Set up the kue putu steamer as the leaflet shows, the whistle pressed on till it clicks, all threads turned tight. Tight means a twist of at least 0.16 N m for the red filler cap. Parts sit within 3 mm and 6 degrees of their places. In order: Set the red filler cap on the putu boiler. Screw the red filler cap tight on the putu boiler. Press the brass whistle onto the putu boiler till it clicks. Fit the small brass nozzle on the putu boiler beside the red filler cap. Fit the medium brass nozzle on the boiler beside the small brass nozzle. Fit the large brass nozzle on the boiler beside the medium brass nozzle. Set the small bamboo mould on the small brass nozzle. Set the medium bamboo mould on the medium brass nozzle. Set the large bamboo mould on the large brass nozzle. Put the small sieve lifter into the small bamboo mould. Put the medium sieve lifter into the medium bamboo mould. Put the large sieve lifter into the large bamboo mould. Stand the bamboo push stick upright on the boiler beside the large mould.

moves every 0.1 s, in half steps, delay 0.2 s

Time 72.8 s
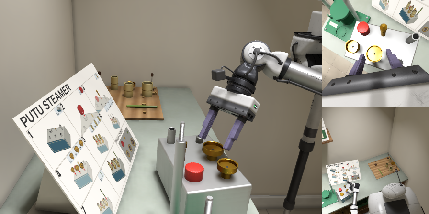C522 R538581406461584462431500572061e642555399

R472490606500512500500
R467496607500516500500
R467498607499520502500
R467500607499522502500
R465502606499522502500
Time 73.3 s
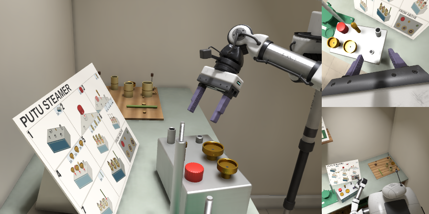C522 R531577433456583466439501579073e623549398

R464504607499522502500
R464506607499522502500
R465506606499522502500
R464506605501522503500
R463508607501522503500
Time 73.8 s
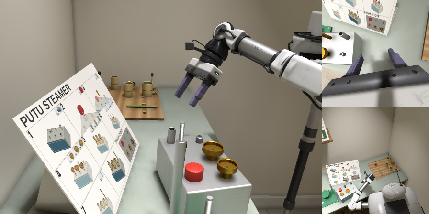C522 R522578462449582475457501590073e597545404

R463508607501522503500
R464508607501522503500
R465510606501522503500
R464510605500522504500
R463510607500522504500
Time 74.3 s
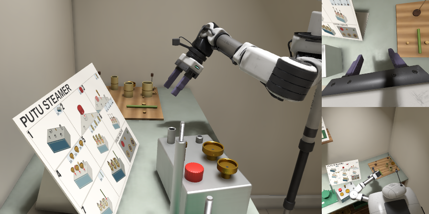C522 R512580491443581486476500597073e573543417

R463510607501522503500
R464512605501522503500
R462512604501522503500
R464514605501524503500
R464514605501524503500
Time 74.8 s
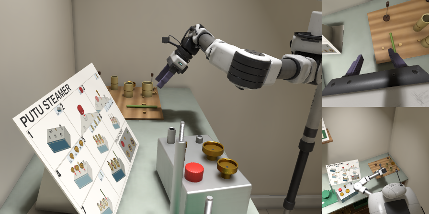C522 R501583520439579497496500600073e555543436

R462514604501522503500
R461514606501522503500
R461516606503522504500
R462518604503522504500
R463518602503522504500
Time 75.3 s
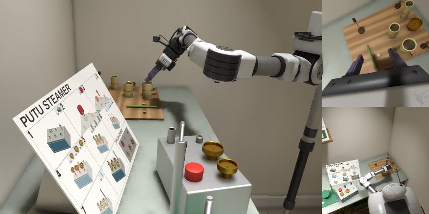C522 R491587549439579510517500599073e544546457

R461520601501522503500
R461522601501520503500
R459524600503516504500
R460528594503512504500
R463530584502508501500
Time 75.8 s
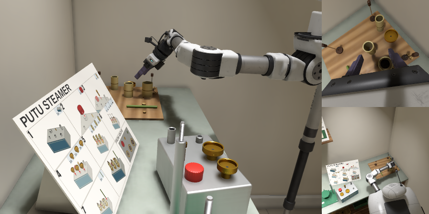C522 R481593577441577522536500593073e539550479

R471528559502504501500
R479524534
R487514513
hold
hold
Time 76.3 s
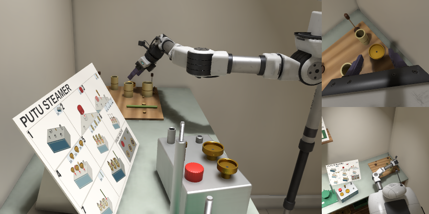C522 R473601594441577526540500592073e538554494

hold
R492516503
R484534505
R480546508
R481544506
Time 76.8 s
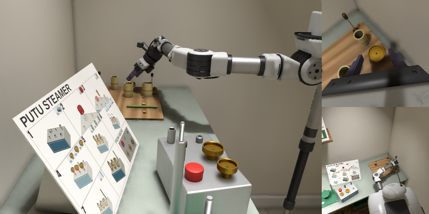C522 R471605595441576526540500592073e539556495

R486536506
R491526504
R495514502
hold
hold
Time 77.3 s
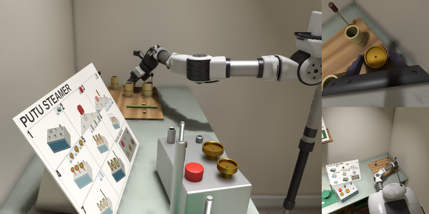C522 R468613596441576526540500591073e539561499

R500500500500500500478
hold
hold
hold
hold
hold
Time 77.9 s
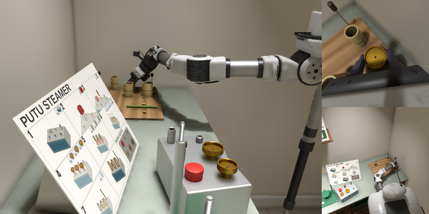C522 R468613596441576526540500591057e539561499

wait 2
R500478500
R503456495
R508434475
R515424452500498500500
R520428428500492500500
R524440411500488500500
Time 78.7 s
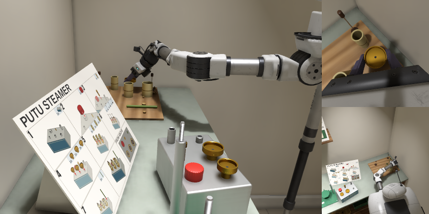C522 R469603592441576526540500592057e538555492

R524454402498484499500
R526460399498482499500
R528464395500480500500
R528470394500478500500
R527472393498478499500
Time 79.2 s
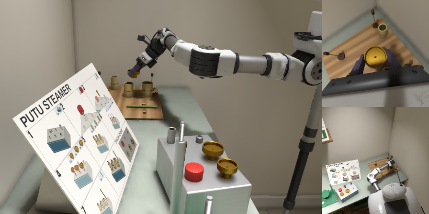C522 R475589568438576518528500596057e540548469

R528474391498478499500
R530478390499478497500
R529480392501478498500
R529480392500478500500
R530482390498478499500
